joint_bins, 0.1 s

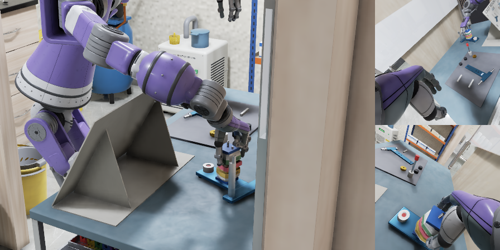R joints 110 63 -113 56 143 -58 -82, 530 -435 89, -1 1 -100, 58 81 0, 61, tips 15 9 124, 24 85 125, 6 86 126, -10 43 57. L joints 82 72 -38 113 96 -79 -7, 448 265 292, 0 0 -100, -71 71 0, 39, tips 15 -20 124, 24 -73 125, 7 -74 126, -10 -41 66. Torso joints 468. Base. Camera 647 -1857 798, -15 90 -40, 99 16 0

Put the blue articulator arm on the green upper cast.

128 128 128 128 128 128 128 180 128 128 128 128 128 128 128 128 128 128 128 128 128 128 128 128 128 128 128 103 128 128 128 128 128 128 128 128 128 128 128 128 128 128 128 128
